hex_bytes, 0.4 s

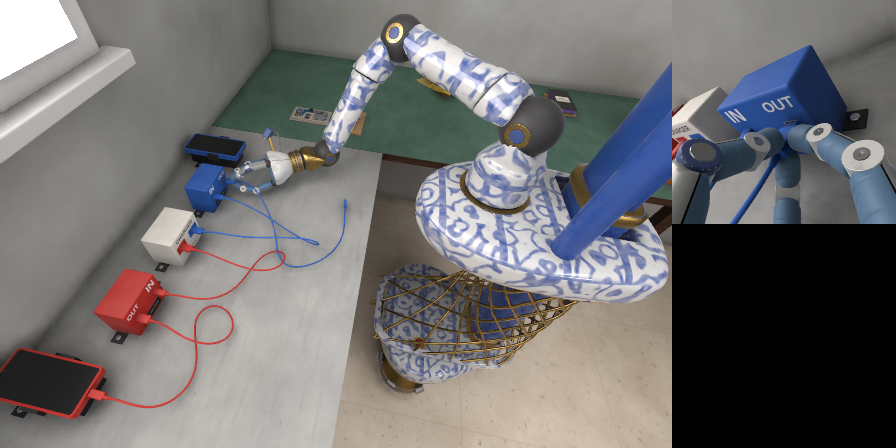R -234 596 646, -94 12 -33, -4 89 45, 6, tips 0 -9 146, 10 6 148, -9 8 146. Base. Camera 1447, 4 76 64, 100 -5 0

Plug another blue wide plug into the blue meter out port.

7EC80C830800800800FFF800800800800800800800800800800800800
